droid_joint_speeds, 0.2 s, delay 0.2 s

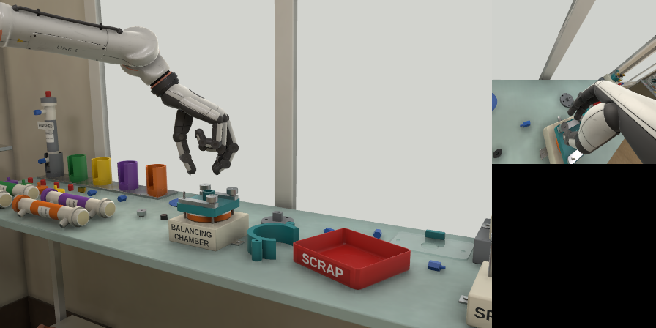R joints 28 6 94 -37 57 24, 584 -324 156, 1 0 -100, 56 -83 0, 36, tips 21 37 176, 33 95 178, 9 95 178, -14 57 94, -30 56 85. Torso joints 267. Camera -392 -882 375, 89 41 -19, 42 -91 -1

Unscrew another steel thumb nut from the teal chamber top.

[-0.01, 0.00, 0.01, -0.01, -0.01, 0.02, 0.74, 0.000, 0.000, 0.000, 0.000, 0.000, 0.000, 0.000, 0.000, 0.000, 0.000, 0.000, 0.000, 0.000, 0.000, 0.000, 0.000]
